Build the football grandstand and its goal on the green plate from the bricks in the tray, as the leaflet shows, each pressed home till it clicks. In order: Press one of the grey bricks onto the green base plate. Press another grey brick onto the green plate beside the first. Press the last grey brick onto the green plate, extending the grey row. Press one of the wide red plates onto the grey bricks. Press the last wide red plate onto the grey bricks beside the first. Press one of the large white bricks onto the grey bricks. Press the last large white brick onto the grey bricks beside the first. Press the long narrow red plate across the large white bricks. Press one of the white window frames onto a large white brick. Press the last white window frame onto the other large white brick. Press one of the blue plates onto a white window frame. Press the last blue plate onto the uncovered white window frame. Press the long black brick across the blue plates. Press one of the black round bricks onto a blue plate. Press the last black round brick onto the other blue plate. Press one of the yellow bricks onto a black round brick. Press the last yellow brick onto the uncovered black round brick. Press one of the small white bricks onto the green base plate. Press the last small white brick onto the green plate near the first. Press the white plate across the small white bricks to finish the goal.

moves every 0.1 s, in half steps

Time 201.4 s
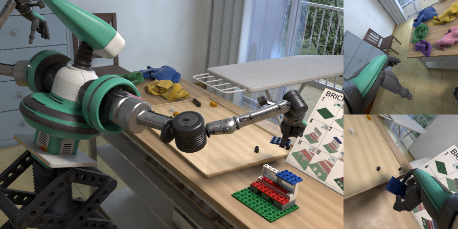C523 R606658560497600504544498590027t516519607i516576608m506545563r490543556l478541551e522630519 L358611703500600500465500406096t515512623i521394624m504394625r487393622l472396602e311630648

R480486403503536501500
R471488402503536501500
R463492405503536503500
R458496409503534503500e420472443
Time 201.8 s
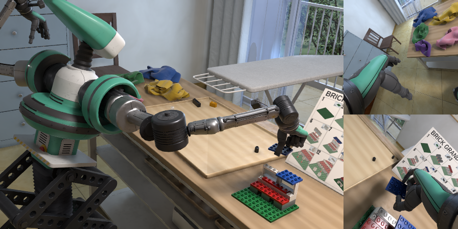C523 R599656540497600507566496575027t516519607i516576608m506545563r490543556l478541551e507623505 L358611703500600500465500406096t515512623i521394624m504394625r487393622l472396602e311630648

R457502416503530501500e421478451
R461508432503524501500e432488462
R467514448503520501500e447490473
R480518469501512502500
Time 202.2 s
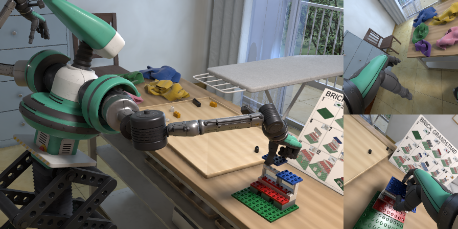C523 R591658527499600510578495562027t516519607i516576608m506545563r490543556l478541551e493620497 L358611703500600500465500406096t515512623i521394624m504394625r487393622l472396602e311630648

R490516485
R496510495
R499502498500502500500
hold
